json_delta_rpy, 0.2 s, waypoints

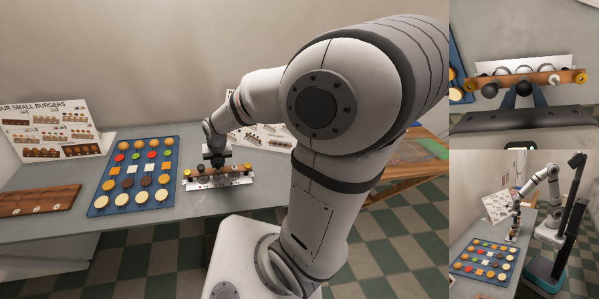R 335 287 132, 0 0 -100, 38 -93 0, 31. Base. Head 15 52. Camera -3 169 684, 60 16 -78, 25 -97 0

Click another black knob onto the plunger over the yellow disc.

{"arm": {"position": {"x": -0.8, "y": -0.1, "z": -1.1}, "grip": 0.39}, "base": {"forward": 0.1, "left": 0.0, "turn_left": 0.0}}
